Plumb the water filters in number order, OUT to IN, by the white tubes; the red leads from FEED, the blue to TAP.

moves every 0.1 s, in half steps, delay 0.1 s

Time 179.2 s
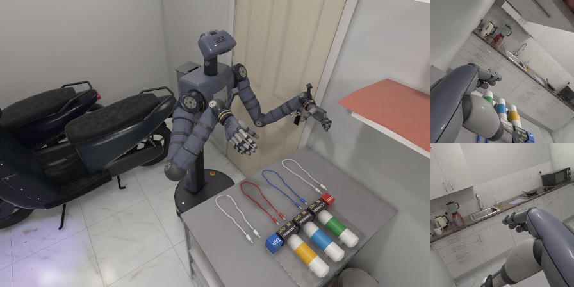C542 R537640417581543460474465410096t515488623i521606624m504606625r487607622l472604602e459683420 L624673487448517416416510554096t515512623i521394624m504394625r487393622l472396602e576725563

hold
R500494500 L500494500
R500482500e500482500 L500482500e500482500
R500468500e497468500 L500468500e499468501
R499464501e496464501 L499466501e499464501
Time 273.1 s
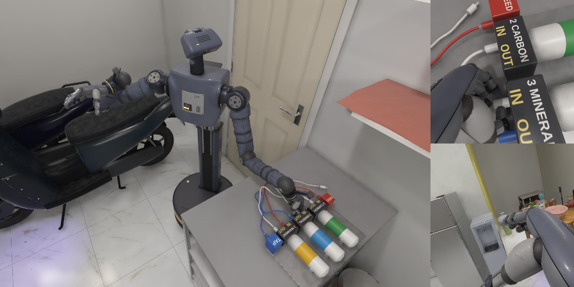C542 R365633460483544412407465501096t515488623i521606624m504606625r487607622l472604602e347677536 L600752408505589454432470433001t514465606i519443608m507455563r490457556l478458551e546728481

hold
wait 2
L499500502t505479486i504520486m500500501
L499496502t504489494i502510493m500501505r500500503l501502502
L495482506t503501500i500497499m500502508r500501504l500501504e508500503
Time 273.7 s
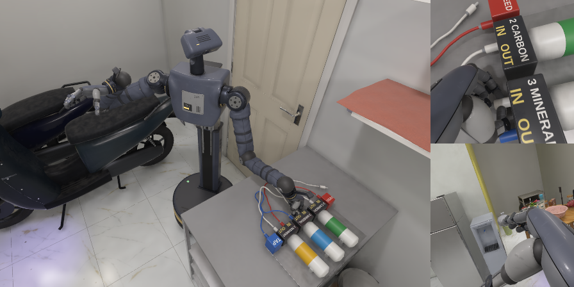C542 R365634460483543412406465501096t515488623i521606624m504606625r487607622l472604602e347677536 L600752408505589455432470434001t515465606i519443608m507455563r490457556l478458551e546728481

L492464514t503506502i499492500m500500506r500502506l500502505
L490450523t502507502i499493499m500500506r500501504l500501504
L492452527501500498500t500506501i499495500m500500505l500500502
L512466534503494492500t500502499i500499500r500500502l501500502
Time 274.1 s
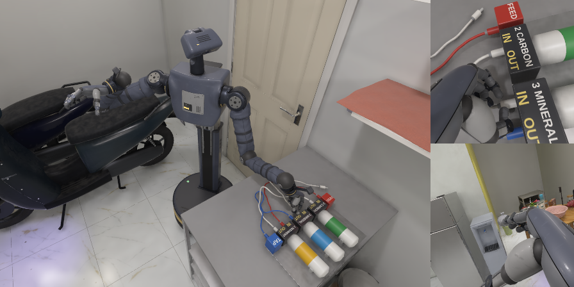C542 R365633460483544412407465501096t515488623i521606624m504606625r487607622l472604602e347677536 L599746411505589454432470434009t518470607i518436607m507456571r490459562l478461556e547728482

L533480543507486488500r500500502e503502510
L554492554509478485500r500500502l500500502e482504501
L566498561509474482500r500500502l500500502e466504492
L570502567510472480500e478504496
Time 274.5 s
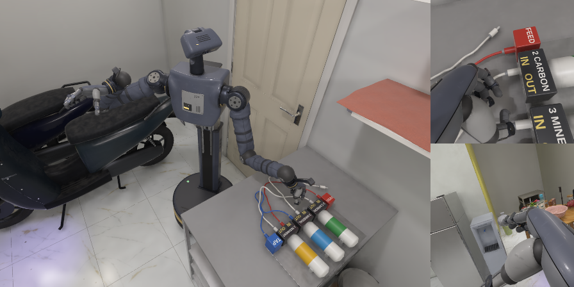C542 R365633460483543412406465501096t515488623i521606624m504606625r487607622l472604602e347677536 L606741420516590459436478426011t518472607i518435607m507457575r490459564l479461558e546729484

L570504567511472479500r500501501e490502500
L573508566511472476500e498502503
L571512565511474479500
L566516561509476485500
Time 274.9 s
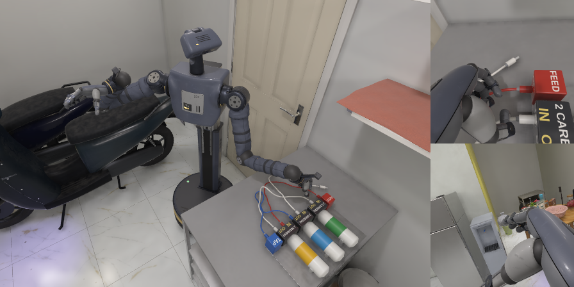C542 R365634460483543412406465501096t515488623i521606624m504606625r487607622l472604602e347677536 L623742437539588473452494413011t518472606i518435607m507457575r490460566l478461560e544730484

L564518557506480492500
L561522555504482498500
L557524551502484501500
L547524544500486503500
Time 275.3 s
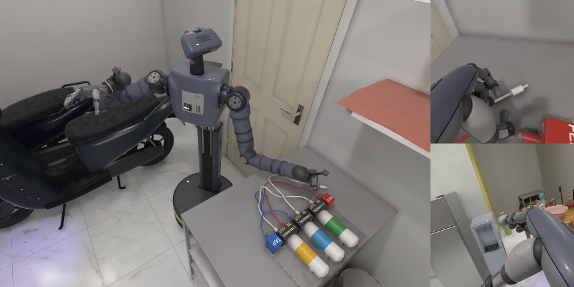C542 R365634460483543412406465501096t515488623i521606624m504606625r487607622l472604602e347677536 L636746448546587482463500407011t518472606i518435607m507457575r490460566l478461560e549729485

L536520532500490503500
L519510517
hold
hold
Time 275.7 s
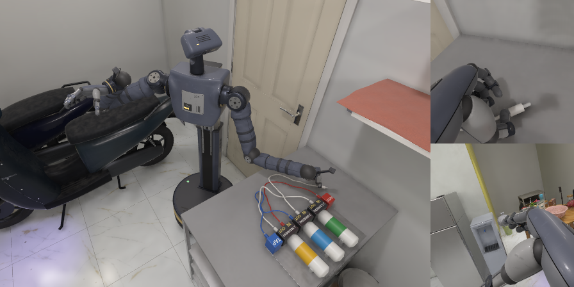C542 R365633460483543412406465501096t515488623i521606624m504606625r487607622l472604602e347677536 L644750455546588486470500404011t518472606i518435607m507457575r490460566l478461560e553728486

hold
L509510492500494503500
L518520486502490504500
L518524486502490504500
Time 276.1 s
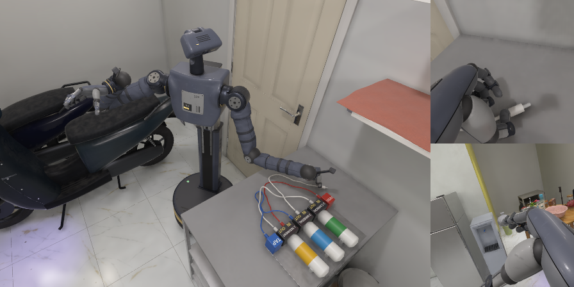C542 R364634461483543412406465501096t515488623i521606624m504606625r487607622l472604602e347677536 L645751454545588487473500404011t518472606i518435607m507457575r490460566l478461560e555727483

L513526490502494504500
L506526495
L503526500
L502522501
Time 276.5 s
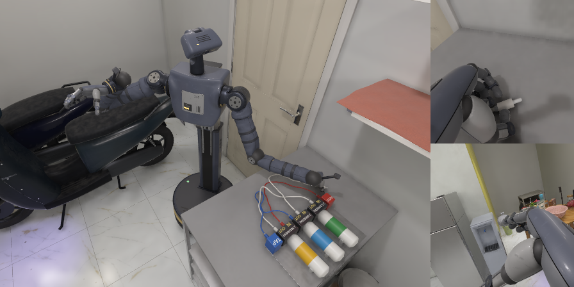C542 R365634460483543412406465501096t515488623i521606624m504606625r487607622l472604602e347677536 L647756452544589490477500403011t518472606i518435607m507457575r490460566l478461560e557725481

L503518500
hold
L500504500
Lt499496500i500504500
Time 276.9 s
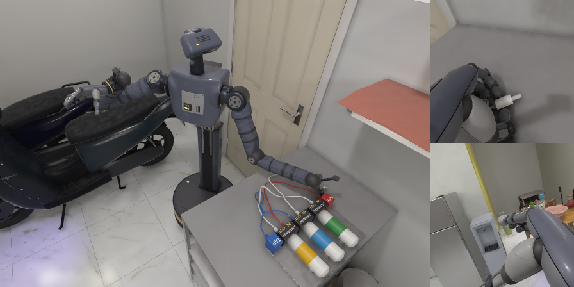C542 R364634460483543412406465501096t515488623i521606624m504606625r487607622l472604602e347677536 L647759452544589490477500403011t518471606i518435607m507457574r490460566l478461560e557725481

Lt499495500
Li500505500
Li501505500
hold
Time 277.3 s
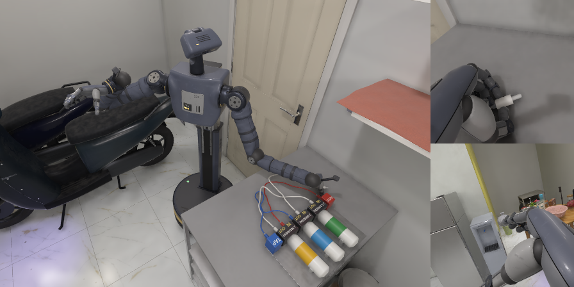C542 R364634460483543412406465501096t515488623i521606624m504606625r487607622l472604602e347677536 L647759452544589490477500403005t518467606i518439608m507457574r490460566l478461560e557725481

Lt500500499i500502499
Lt500494497i501507496m500500497r500500498l500500498
Lt501489495i502512494r500500497l501500497
Lt501488495i502512494m500500497r500500497
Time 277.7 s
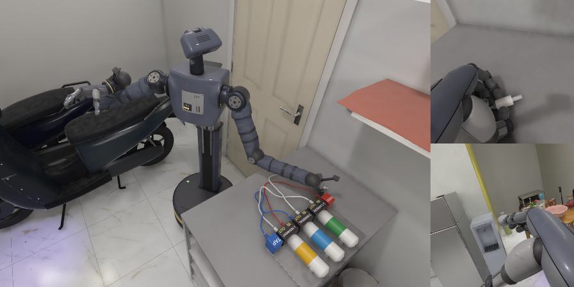C542 R365634460483543412406465501096t515488623i521606624m504606625r487607622l472604602e347677536 L647759452544589490477500403003t518467605i518442607m507457573r490460565l478461559e557725481

L499498502t501488494i502512494m500500497r500500497l501499497
L499490502m500500497r500500497e505500506
L500482500t501490495i502510495m500500497r500500497l500500498
L500476500t500494498i501507497m500500497r500500497l500500498
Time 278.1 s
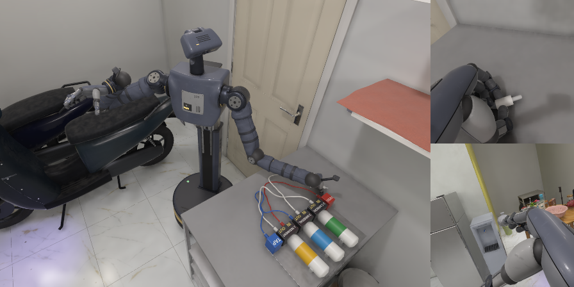C542 R365634460483543412406465501096t515488623i521606624m504606625r487607622l472604602e347677536 L647758453543589490477500403002t518466605i518442607m507457569r490460561l479460555e557725482

L496472499t500496499i501506498m500500497l500500498
L494474501t500495498m500500497r500499497l500499498
L497484500i501506497m500500497l500499498
Lm500499498
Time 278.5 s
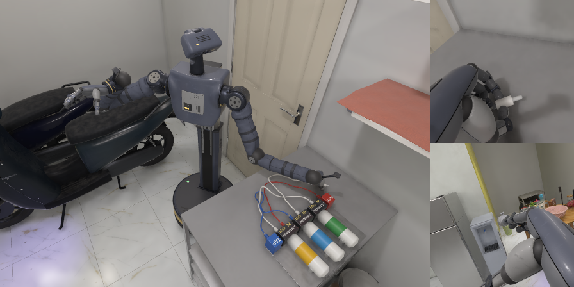C542 R365634460483543412406465501096t515488623i521606624m504606625r487607622l472604602e347677536 L647753453544589490476500403002t518466606i518442608m507457565r490460558l479460553e557725482

Lm500499498r499499499l500499499
hold
L497496500498502499500
L486482499498508496500t501496498m500499500r500498499
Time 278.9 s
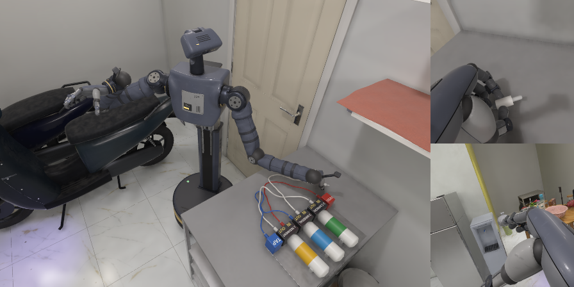C542 R365634460483543412406465501096t515488623i521606624m504606625r487607622l472604602e347677536 L646752452544589489476500403003t517466606i518442608m507456563r490459557l478458551e557725482

L471468498498516493500i501505497
L455464490497526490500
L443466482499532492500
L434478464501534498500t500495497i501506497
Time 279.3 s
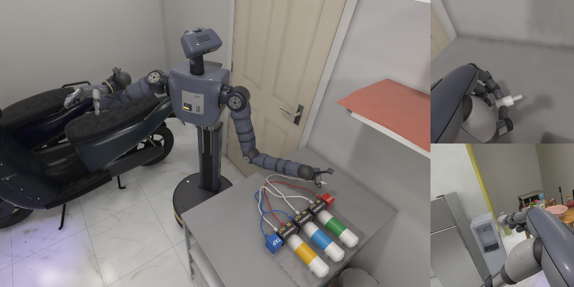C542 R365634460483543412406465501096t515488623i521606624m504606625r487607622l472604602e347677536 L638745450546586480460500409003t518466606i518441608m507455563r490457556l478458551e549730488

L429490451504536505500t500494497i501507496e467514523
L426500443505538506500t500493497i501508496
L426506443505538506500t500494497i501507496
L426506443505538506500t500495498i501506497l500500499
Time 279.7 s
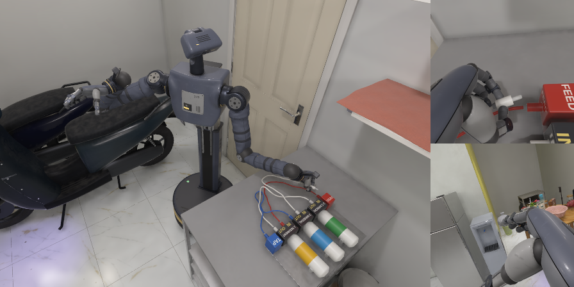C542 R365634460483544412406465501096t515488623i521606624m504606625r487607622l472604602e347677536 L622745438536589472436501423003t518466606i518442608m507455563r490457556l478458551e542732492

L430506443505536506500t501496498i501505498
L448514450504528505500i501504498
L467524457502520504500t500497498l501500501e493500502
L486534466
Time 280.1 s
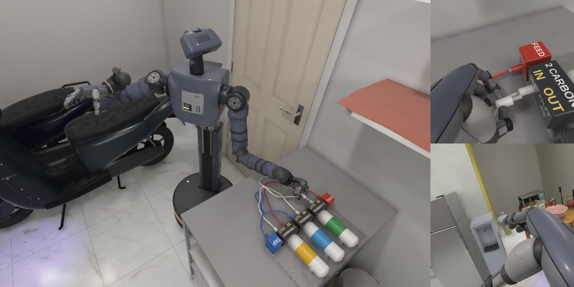C542 R364634460483543412406465501096t515488623i521606624m504606625r487607622l472604602e347677536 L610747428527591468422501437003t518466606i518441608m507455563r490457556l478458550e538733492

L497534475r500500501
L501522486
hold
L500500500
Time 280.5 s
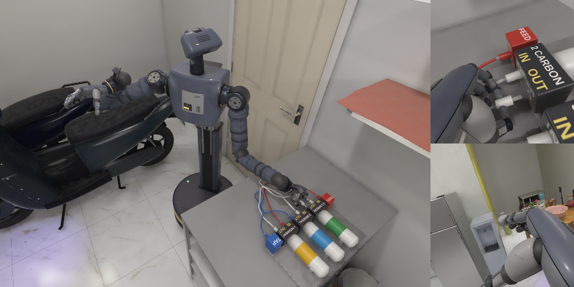C542 R365634460483543412406465501096t515488623i521606624m504606625r487607622l472604602e347677536 L609752424526591467421501439003t518466606i519441608m507455563r490457557l478458552e538732491

hold
hold
L504502495499500502500
L506500489
L507500488
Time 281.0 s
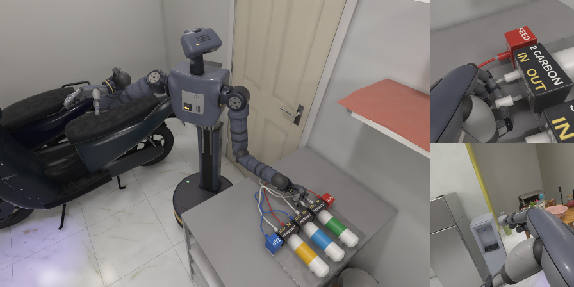C542 R365634460483543412406465501096t515488623i521606624m504606625r487607622l472604602e347677536 L610753423525591467421500439003t518466606i519441608m507455563r490457557l478458552e538732491

L507500490
L507500490
L507498490
hold
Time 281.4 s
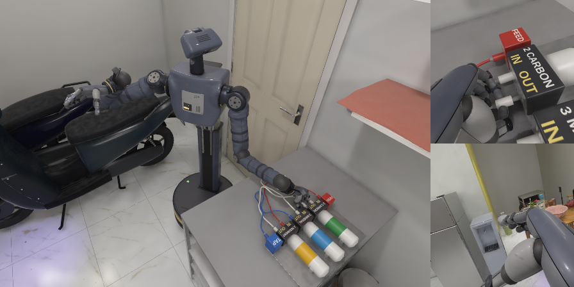C542 R365634460483543412406465501096t515488623i521606624m504606625r487607622l472604602e347677536 L611753420525591467421500439003t518466606i519441608m507455563r490457557l478458552e539731488

hold
hold
L504500495500496500500t501494497i501508496m500501501r500501500
L505500491500490500500t502490495i502511494
